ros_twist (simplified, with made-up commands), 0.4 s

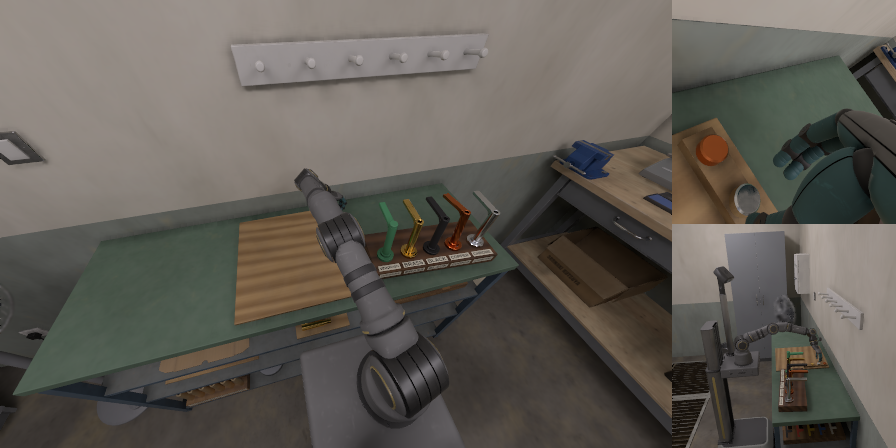R 647 -24 67, 0 0 -100, 24 -97 0, 40, tips 12 13 104, 18 66 105, 3 65 106. Base. Camera 17 138 688, 65 -18 -73, -26 -97 0

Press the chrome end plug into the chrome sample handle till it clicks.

twist: {linear: {x: 0.000, y: -0.001, z: -0.063}, angular: {x: 0.00, y: 0.00, z: 0.00}}
gripper: {position: 0.025}
thumb: {thumb_x: -0.001, thumb_y: 0.005, thumb_z: 0.000}
index: {index_x: 0.000, index_y: -0.011, index_z: 0.000}
middle: {middle_x: 0.000, middle_y: -0.011, middle_z: 0.001}
cmd_vel: {linear: {x: 0.000, y: 0.000}, angular: {z: 0.000}}
